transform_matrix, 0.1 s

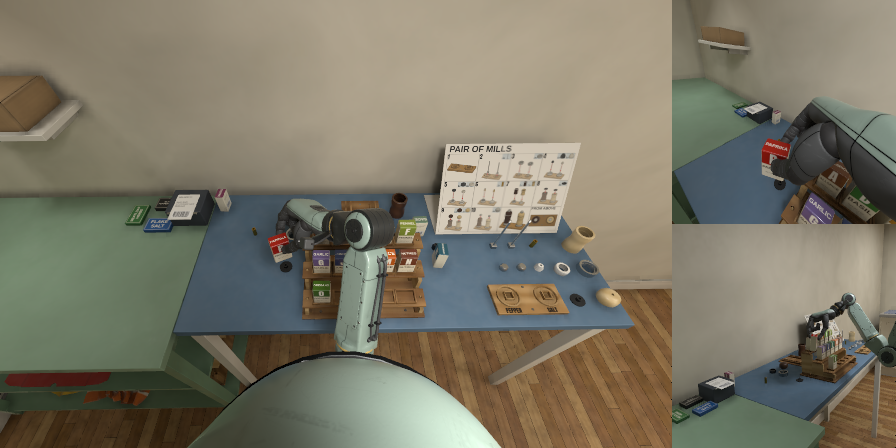R 516 164 244, -7 53 -85, 87 45 20, 13, tips 19 33 148, 21 77 150, 8 54 76, -14 52 67. Base. Head 5 50. Camera 107 6 808, 64 5 -77, 8 -100 0
matrix: -0.487 0.870 -0.074 0.516 0.721 0.448 0.528 0.164 0.493 0.204 -0.846 0.244; gripper: 0.013; thumb: 0.019 0.033 0.148; index: 0.021 0.077 0.150; middle: 0.008 0.054 0.076; ring: -0.014 0.052 0.067
base: 0.000 0.000 0.000
head: 0.080 0.879

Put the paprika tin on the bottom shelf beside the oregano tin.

matrix: -0.418 0.908 -0.035 0.503 0.766 0.373 0.525 0.113 0.489 0.192 -0.851 0.259; gripper: 0.000; thumb: 0.021 0.046 0.145; index: 0.023 0.065 0.146; middle: 0.008 0.053 0.076; ring: -0.014 0.051 0.068
